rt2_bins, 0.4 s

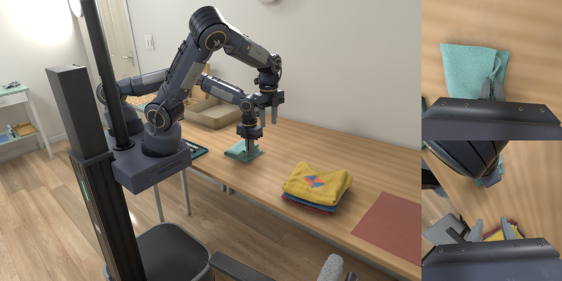R 386 -412 993, 0 0 -100, 94 -35 0, 39. L 423 -286 813, 0 0 -100, 5 -100 0, 7. Base. Camera -445 -1000 1423, 60 67 -44, 72 -69 -8

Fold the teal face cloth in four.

0 128 128 128 128 128 128 164 128 125 127 129 128 128 194 128 128 128
